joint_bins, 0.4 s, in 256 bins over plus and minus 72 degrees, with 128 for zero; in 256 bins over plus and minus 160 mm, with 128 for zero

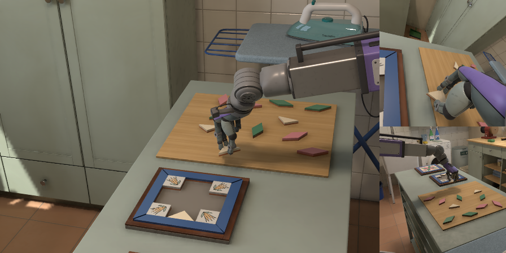R joints -11 77 128 -29 -61 64, 706 65 59, -8 6 -99, 73 -68 -11, 21, tips 15 28 122, 24 63 123, 6 65 123, -8 28 65, -16 31 56. Torso joints 706. Base. Camera 285 1260 814, 35 -80 -48, -92 -38 -4

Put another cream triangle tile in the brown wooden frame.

119 129 126 145 134 93 18 128 128 128 128 128 128 128 128 128 128 128 128 128 128 128 128 128 128 128
